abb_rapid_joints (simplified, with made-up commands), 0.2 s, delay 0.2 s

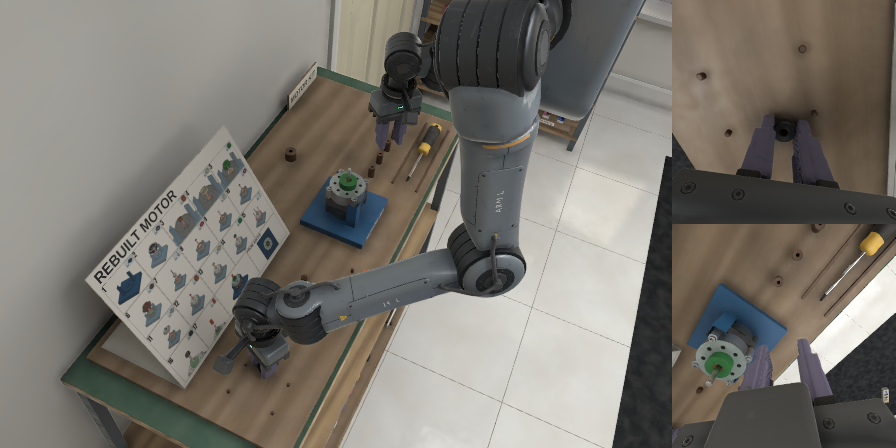R joints -14 21 -46 122 30 -98 62, 236 -102 181, 0 1 -100, -66 -75 0, 30. L joints -18 -2 33 91 -27 -73 -120, 252 408 27, 0 0 -100, 91 -41 0, 22. Torso joints 651. Base. Camera -37 849 1087, 23 -59 -78, -90 -44 6
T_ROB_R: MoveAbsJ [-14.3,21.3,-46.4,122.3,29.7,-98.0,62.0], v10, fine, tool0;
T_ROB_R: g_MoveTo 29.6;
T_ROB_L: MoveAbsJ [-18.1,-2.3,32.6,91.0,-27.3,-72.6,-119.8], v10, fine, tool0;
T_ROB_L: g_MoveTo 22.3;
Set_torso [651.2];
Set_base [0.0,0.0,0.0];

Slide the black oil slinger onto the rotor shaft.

T_ROB_R: MoveAbsJ [-26.9,20.0,-30.9,126.9,23.7,-94.2,28.0], v400, fine, tool0;
T_ROB_L: MoveAbsJ [-18.1,-2.3,32.6,91.1,-27.3,-72.6,-119.7], v10, fine, tool0;
T_ROB_L: g_MoveTo 11.7;
Set_base [0.0,0.1,0.0];
